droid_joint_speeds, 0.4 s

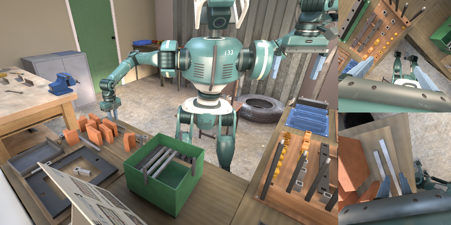R joints 98 135 -117 120 -106 75 -72, 125 -539 49, 0 0 -100, -87 49 0, 25. L joints -13 134 40 114 -43 89 -136, 340 241 395, 0 0 -100, 0 -100 0, 110. Torso joints 423. Base. Camera 972 -78 574, -87 -14 -48, -14 99 -2

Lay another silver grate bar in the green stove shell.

[-0.01, -0.02, -0.04, -0.01, -0.02, -0.04, -0.07, 0.77, 0.00, 0.00, 0.00, 0.00, 0.00, 0.00, 0.00, 0.00, 0.000, 0.000, 0.000, 0.000]
